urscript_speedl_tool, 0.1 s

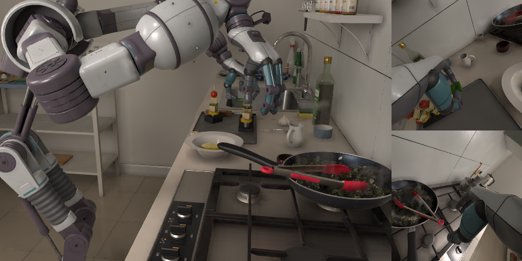R 148 210 846, -3 100 -2, 39 -1 -92, 76, tips 21 10 153, 30 106 155, 5 106 155. L 178 348 1395, 1 100 -8, -98 3 20, 14, tips 24 -34 133, 26 -80 135, 9 -56 79. Base. Camera 480, 0 32 95, 100 0 0

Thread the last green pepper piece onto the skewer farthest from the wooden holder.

speedl(in_tool([0.000, 0.000, 0.000, 0.00, 0.00, 0.00]), a=5) # right
rq_move(91) # right
set_thumb([0.000, 0.000, 0.000]) # right
set_index([0.000, 0.000, 0.000]) # right
set_middle([0.000, 0.000, 0.000]) # right
speedl(in_tool([-0.149, -0.038, -0.132, 0.00, 0.00, 0.12]), a=5) # left
rq_move(255) # left
set_thumb([0.000, 0.000, 0.000]) # left
set_index([0.000, 0.000, 0.000]) # left
set_middle([0.000, 0.000, 0.000]) # left
set_base([0.000, 0.000, 0.00])
